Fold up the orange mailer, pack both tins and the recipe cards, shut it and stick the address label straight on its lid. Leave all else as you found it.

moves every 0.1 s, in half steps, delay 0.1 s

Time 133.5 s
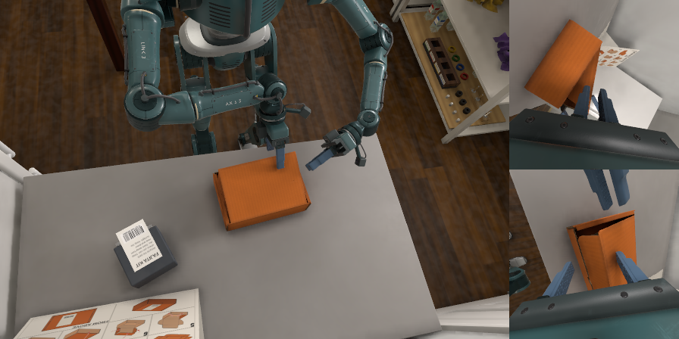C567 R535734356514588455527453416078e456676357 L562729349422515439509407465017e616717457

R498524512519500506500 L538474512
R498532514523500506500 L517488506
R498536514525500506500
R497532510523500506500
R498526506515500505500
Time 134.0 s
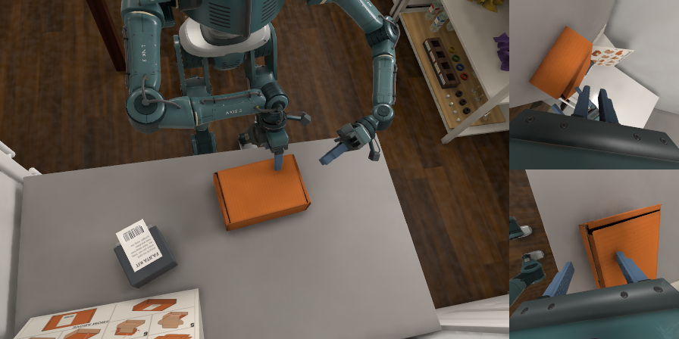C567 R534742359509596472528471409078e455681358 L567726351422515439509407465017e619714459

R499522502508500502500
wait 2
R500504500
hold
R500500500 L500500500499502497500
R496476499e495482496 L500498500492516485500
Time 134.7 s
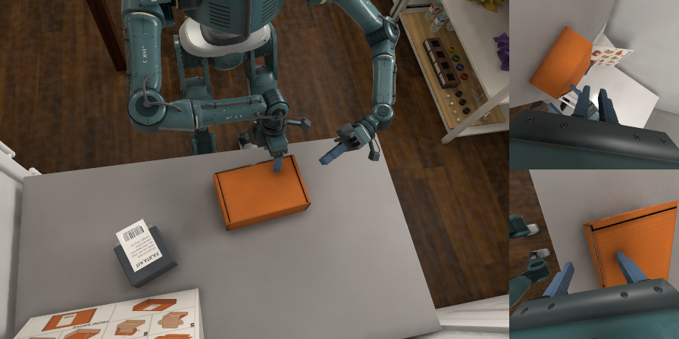C567 R534744359508596475529473408078e456682358 L567726351422515439508407465017e619714458

R487452496500500500490e484468493 L502498501486532472500
R461446485496500499500e454466491 L501496503481540467500
R432458476496498499481e424474494 L501498503482542465497
R413466470494498498500e401476499 L501498503482542465497
R408470466493498496487e396480508 L502498501482542465500
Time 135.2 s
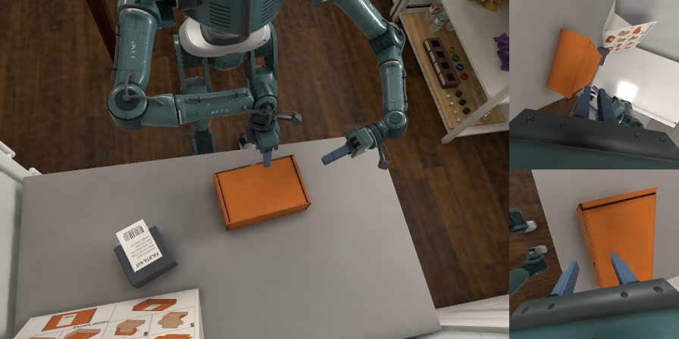C567 R521733355509596472529471409057e442675357 L567725351412532464473405483014e619710446

R406472467492498498500e394480516 L505500504482542465500
R404474466492498498489e395478525 L506500502483542463500
R406476465490498497500 L506500502483540463500
R407480461489498494494 L506498500482540465500
R412486459482496492500 L508498501484542465500
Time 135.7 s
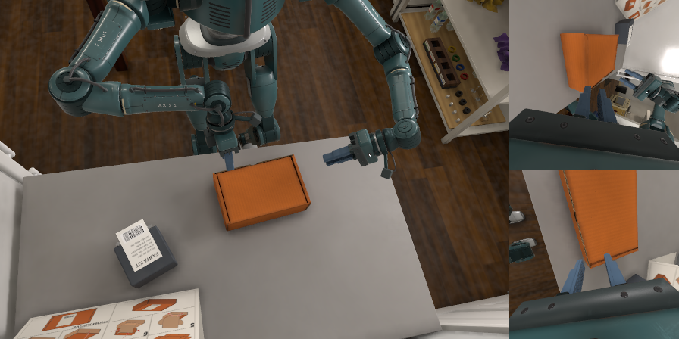C567 R497726346514593465530463412031e413670364 L569725352418556489443419514014e618702432

R416494456476494490500 L511498499484542465500
R421504451468492488500 L511500499482542465500
R425508446463492484500 L511500499482542465497
R428510445460492481500 L511498497482540465500
R427512447460490481500 L511498497482540465500
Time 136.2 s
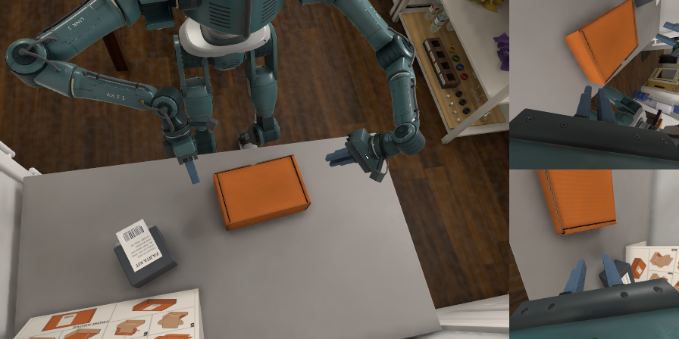C567 R476727333529577443529436429031e389672384 L572725352439579506433444549011e615694421

R423514452459490483500 L512498495482542465500
R420514455461492483500 L512496495482542465500
R421512464467492485500 L514496496483538467500
R425510471473492487500 L512496495485534470500e499470485
R433510478478494491500 L510498495487530475503e497478489
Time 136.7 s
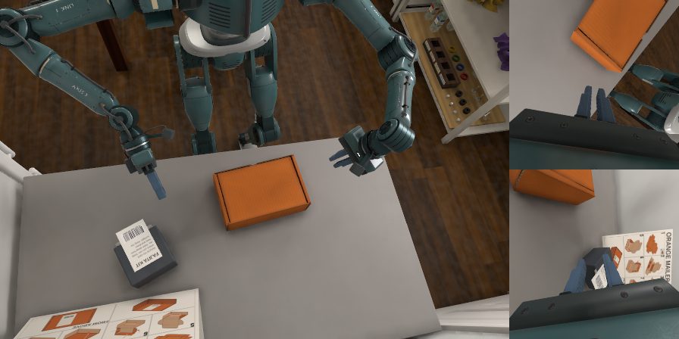C567 R456730322543551425522414455031e377671403 L575724351468594510444473578011e614687415

R444510484483496494500 L508496494490524480500e497484491
R452508486487496496500 L508498496491520482496
R454506487487496494500 L508498496491520482500
R452508486487498494500 L508498496493520483500
R452508486487498494500 L506496496493520483500
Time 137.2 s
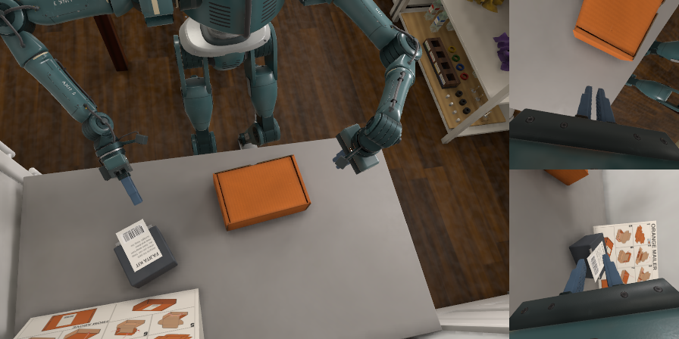C567 R443733319549538421519407467031e375669408 L577723349486599506458489590010e613684414

R452508486487498494500 L506496496490520484500
R451506488487496494500 L506496496490520484500
R457506490489496494500 L506498496492518485500
R477504494 L503498497495510490500
R494502498
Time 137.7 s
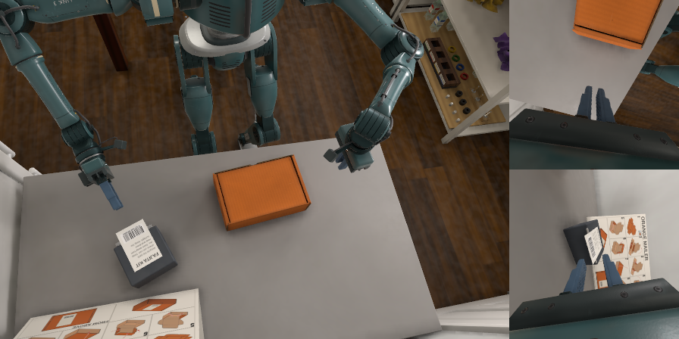C567 R432735316553528420515404476031e375669409 L578722348500600500472500596010e613682413

R502498501498500499500
hold
R500500500
R504504495
R516516482
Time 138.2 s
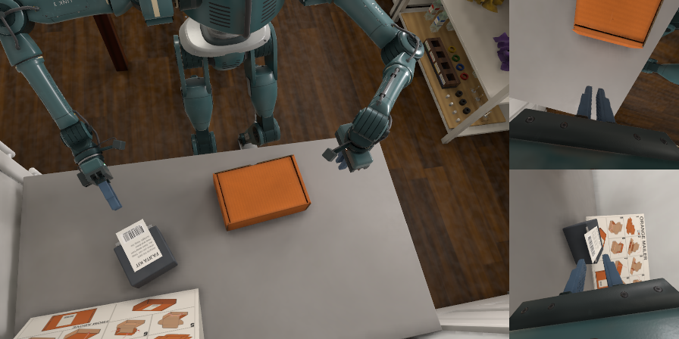C567 R432735316553527420515404477031e375669408 L578722348500600500472500596010e613682413

R526524471
R526524466
R523518468500500500497
R520510471
R518506470
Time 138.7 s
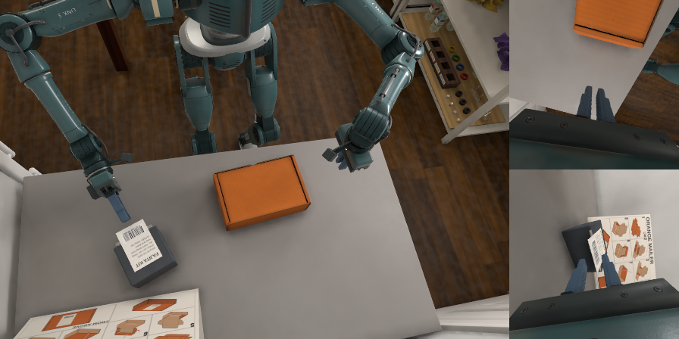C567 R439740308553527420515404477028e379676400 L578722348500600500472500596010e613682413

R518504472
R516504476
R509502486
hold
hold
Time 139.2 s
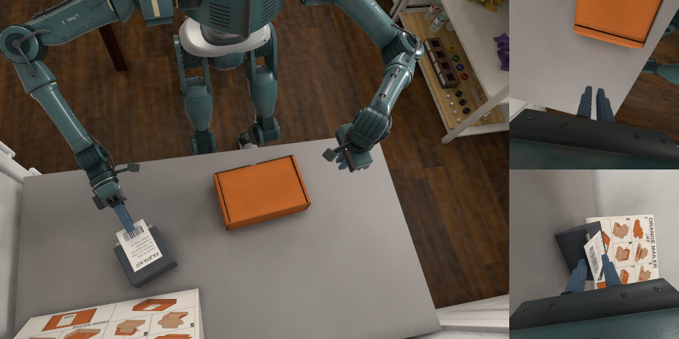C567 R442740303553527420515404477028e381678397 L578722348500600500472500596010e613682413

R498502499500500500495
hold
R500500500500500500495
hold
R500500500500500500495
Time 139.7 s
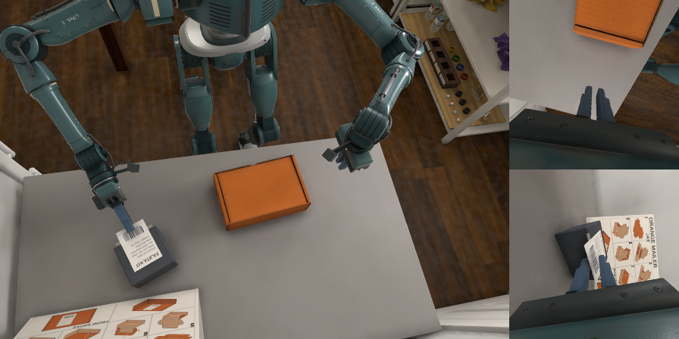C567 R442740303553527420515404477014e381678397 L578722348500600500472500596010e613682413

hold
R500500500502500501496
hold
R500500500500500500497
hold
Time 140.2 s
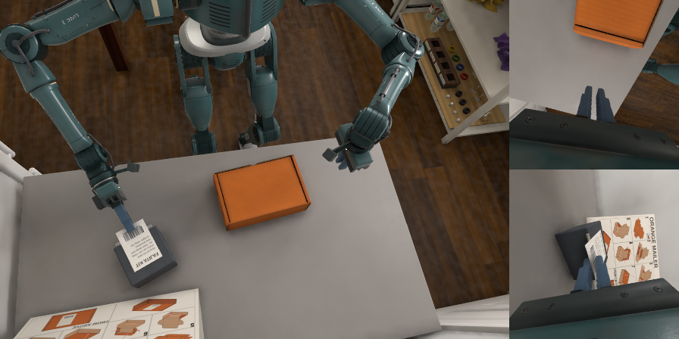C567 R442740303553528420515404477003e381678397 L578722348500600500472500596010e613682413

R500502500500500500497
hold
hold
hold
R496500507
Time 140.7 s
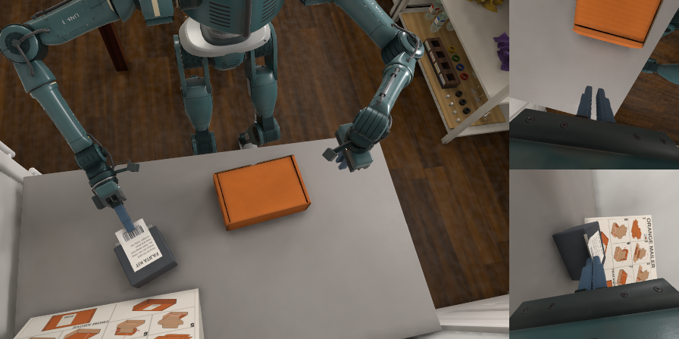C567 R442739303553526419515403479000e381678397 L578722348500600500472500596010e613682413

R492492512
R487478519
R489468522
R486462523
R486458525
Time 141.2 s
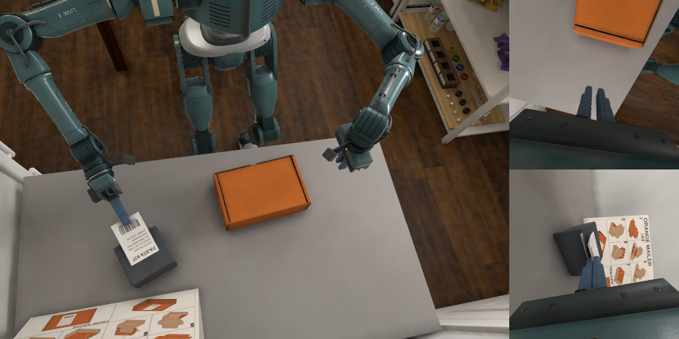C567 R439734307553528420515404477000e377673402 L578722348500600500472500596010e613682413

R482450528
R486444531
R510444533500502500500
R540452532
R561464526500502500500
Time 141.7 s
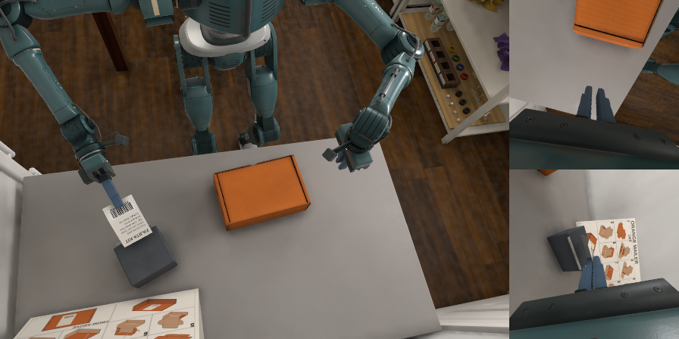C567 R440721315552528419515404476000e374666412 L578722348500600500472500596010e613682413

R568474518498504499500
R573482513
R585482515500506500500
R601476518500508500500
R611484520500512500500
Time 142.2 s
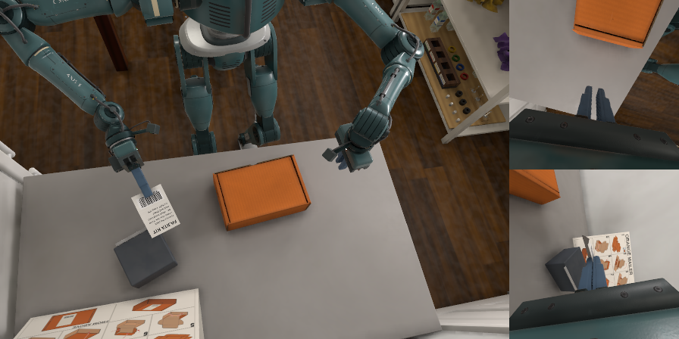C567 R461714320547527416513404476000e376671404 L578722348500600500472500596010e613682413

R612496518502514501500e553556410
R609512521502516501500e570560401
R607522527500516500500 L498500499
R603528538500514500500 L475504488
R601528546500512500500 L444512471
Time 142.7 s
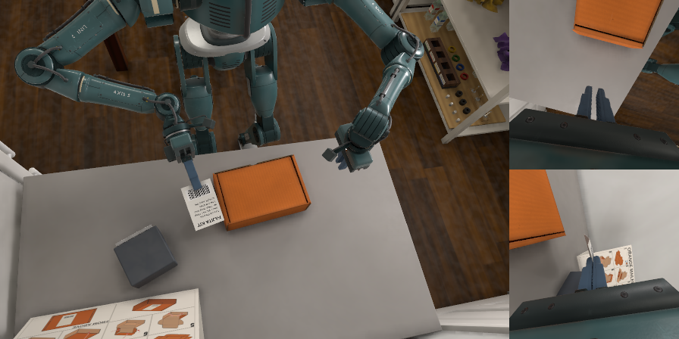C567 R489717327536528411510404474000e395688381 L577723347500600500471500596010e612683412

R601528550500508500500 L424516461
R603528552500508500500 L423516460
R603528552500508500500e626564468 L424516463
R601526552500506500500 L426514463
R569518535500504500500 L447510474
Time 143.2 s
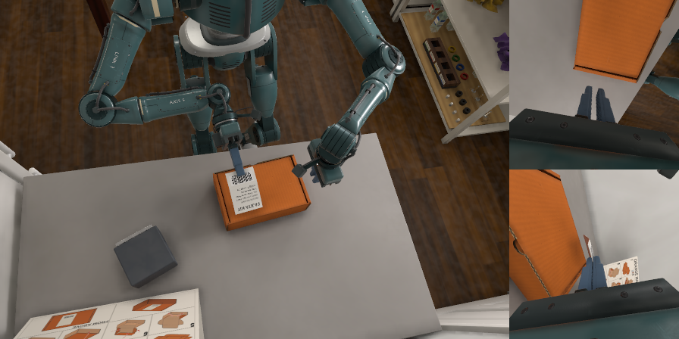C567 R516724340530527408508404474000e427706371 L557727338500600500472500596010e596684400

R529508516 L478504489
hold
hold
R498518499 L500500500
R496536501
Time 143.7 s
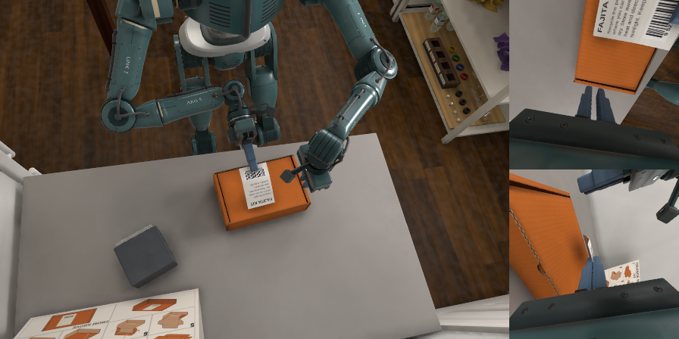C567 R520726342529527408508404474000e431709371 L554727336500600500472500596010e594684399

R494540504
R496532507
R498528508
R498526508
R498522508
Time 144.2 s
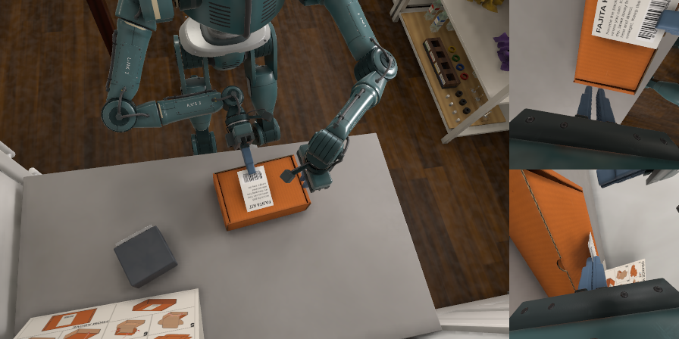C567 R519734344529527408508404474000e430712374 L554728336500600500472500596010e594684399

R498522508
Re503500499
hold
R500500500
hold
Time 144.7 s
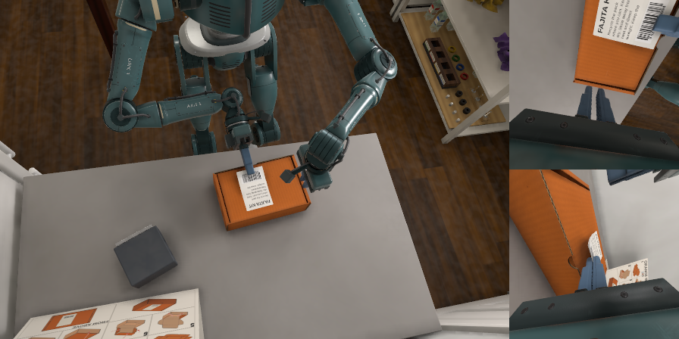C567 R518737345529527408508404474000e430713374 L554728336500600500472500596010e594684399

L492500498
L460506487
L421512476
L398516471
L397516468e407488468
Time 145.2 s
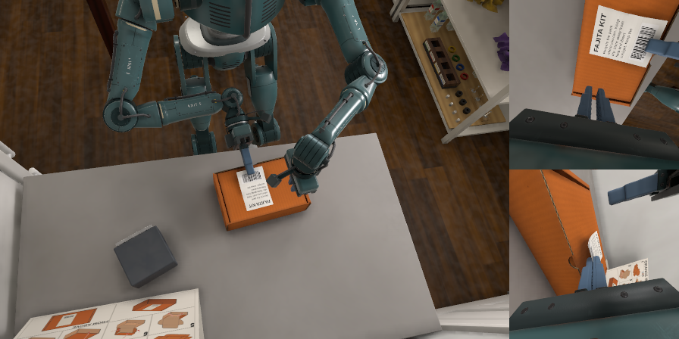C567 R518737345529527408508404474000e430713374 L541730332500600500472500596010e582684394

L402518470
L414522474
L444534484
L477542493
L498542499
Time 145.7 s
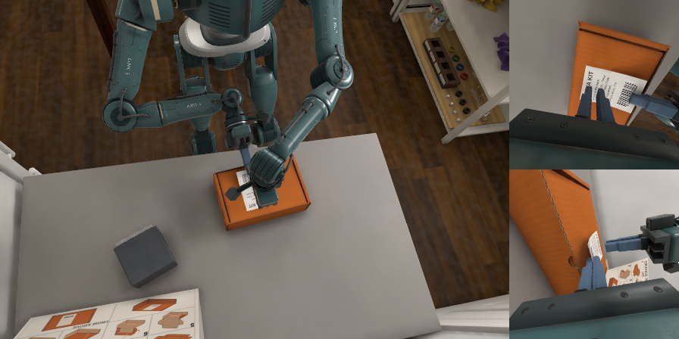C567 R518737345529527408508404474000e430713374 L523737327500600500472500596010e563683390

L500534500
L500518500
hold
hold
R502500501502500501512
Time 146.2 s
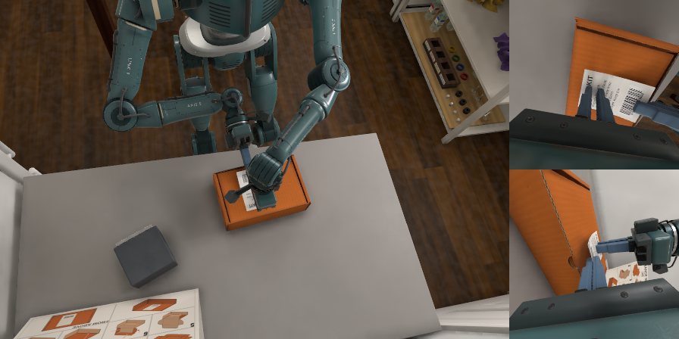C567 R518737345529527408508404474000e430713374 L523740327500600500472500596010e563685390

hold
hold
hold
R497502510
R491500527
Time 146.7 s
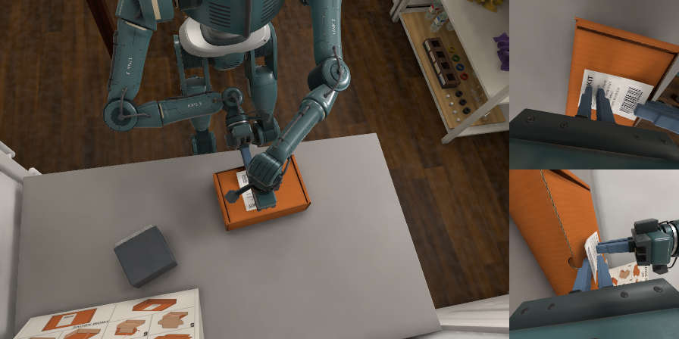C567 R518737346529528408508404474012e431713374 L523740327500600500472500596009e563685390

R477496532500498500506
R457490522500492500500
R434486504500488500513
R413484489500484500500e382434512
R404482479500480500513e366412524
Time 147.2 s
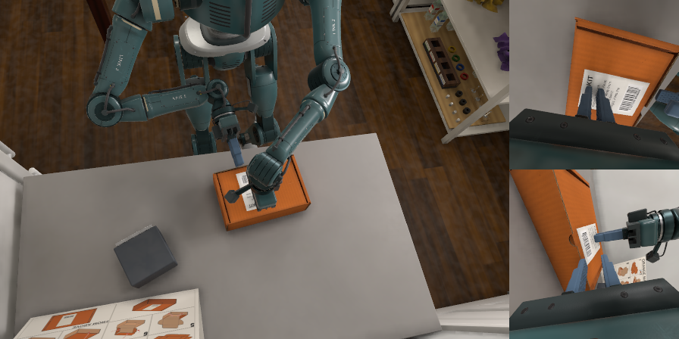C567 R505734350536528411510404474029e414707377 L523740327500600500472500596009e563685390

R402476477498478499500e366402543
R404478479500478500512
R404478479500478500500
R423484483500482500500
R461492491
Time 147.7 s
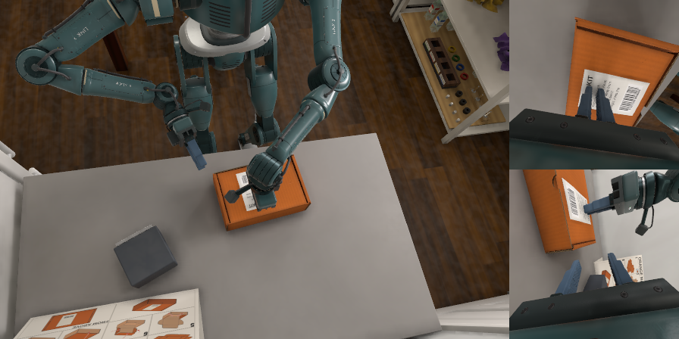C567 R481729345552527419515404477050e384682393 L523740327500600500472500596010e563685390

hold
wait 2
R499502497
L500508500
L499492502
L498476508
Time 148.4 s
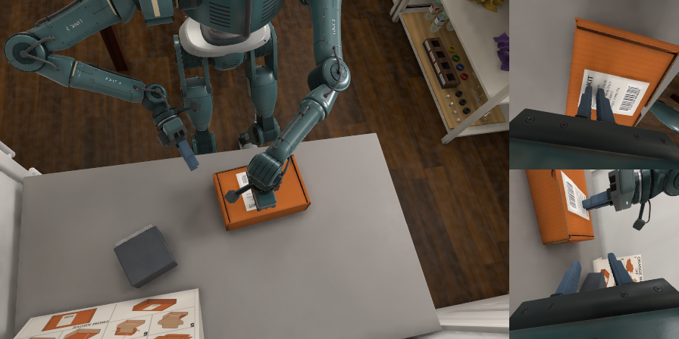C567 R480729344553528420515404477050e383681395 L523740327500600500472500596010e563685390

L493476527
L486490548
L488508544
L493518527
L497524510
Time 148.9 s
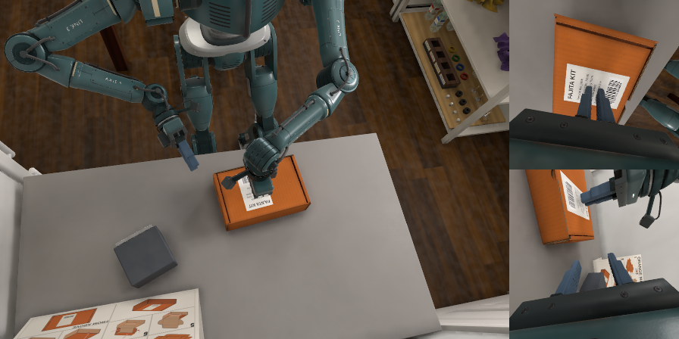C567 R480729344553528420515404477050e383681394 L520738335500600500472500596010e570688392

L499526504
L500518500
L499508502
L499492502e503490497
L498476508
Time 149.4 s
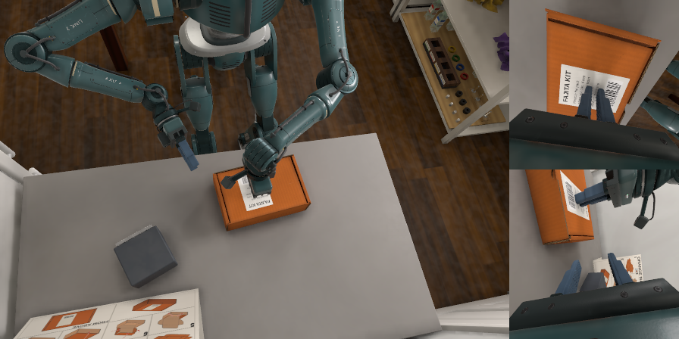C567 R480729344553528420515404477050e383681394 L520740336500600500472500596010e570689392

L491474529
L486488550
L488508544
L494518525
L497526510
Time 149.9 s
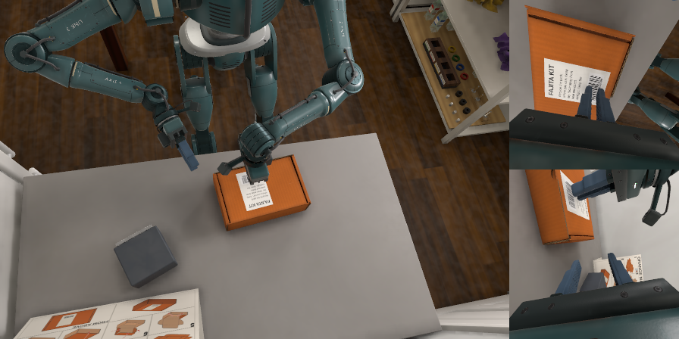C567 R480729344553528420515404477050e383681395 L518739344500600500471500596010e574691393

L499528504
L500520500
hold
hold
R501502498 L502482501502500501509
L507452504500500500517
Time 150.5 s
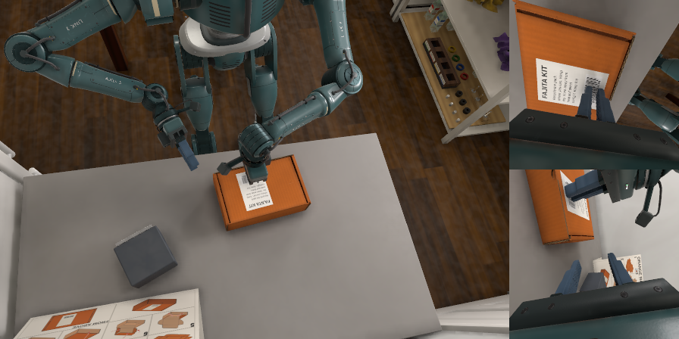C567 R480729344553527420515404477050e383681394 L518741345500600499471500596010e574692394

L531442514496500499500
L560456530494500498514
L584472538492500498500
L594478541492500498508e596494540
L597480544492500498500
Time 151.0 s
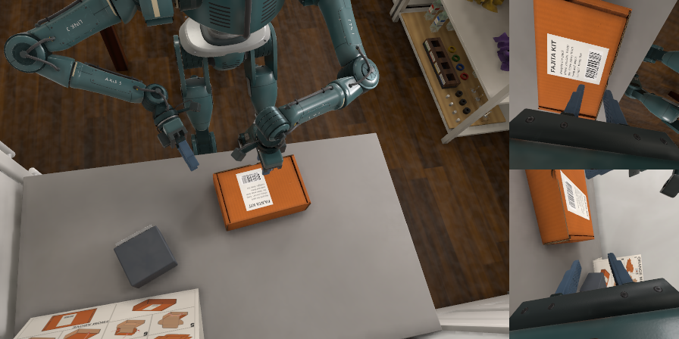C567 R480729344553528420515404477050e383681394 L531730351501600494471506596040e592689399

L597480544492500498509
L596482546492500498500
L596482546493500496508
L595482544491500495500
L589482542492500498500
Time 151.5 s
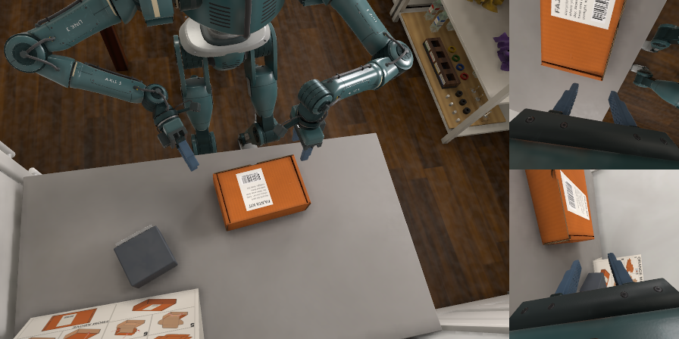C567 R480729344553527420515404477050e383681394 L556725363504599486472514595060e614687416

L556488527496500499500
L522496509
hold
hold
hold
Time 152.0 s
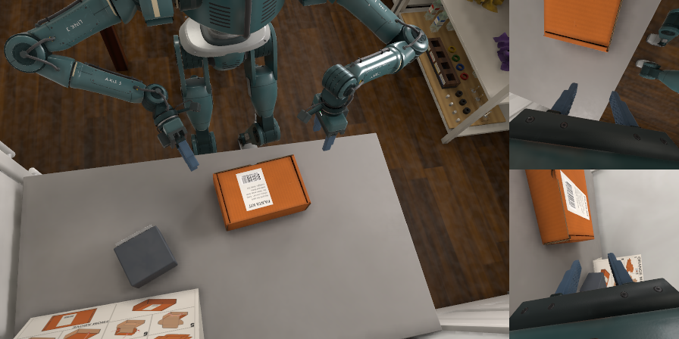C567 R480729344553528420515404477050e383681394 L566723367505599484472517594060e620686422

hold
hold
hold
hold
hold
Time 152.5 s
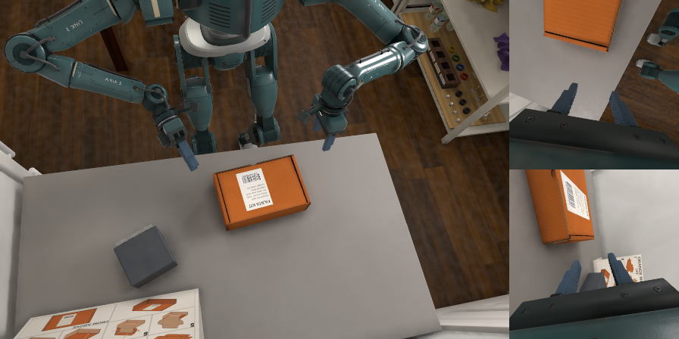C567 R480729344553528420515404477050e383681394 L566723367505599484472517594060e620686422

hold
hold
hold
hold
hold
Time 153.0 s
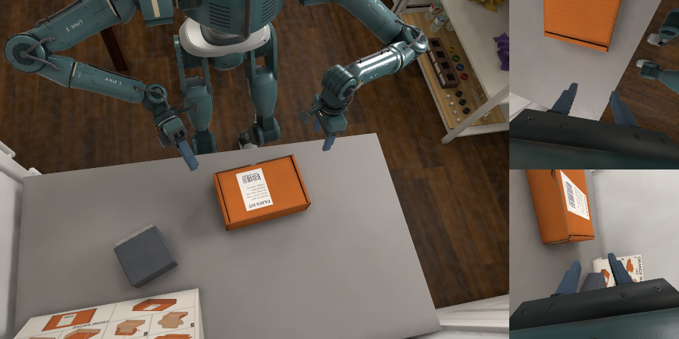C567 R480729344553528420515404477050e383681394 L566723367505599484472517594060e620686422

done
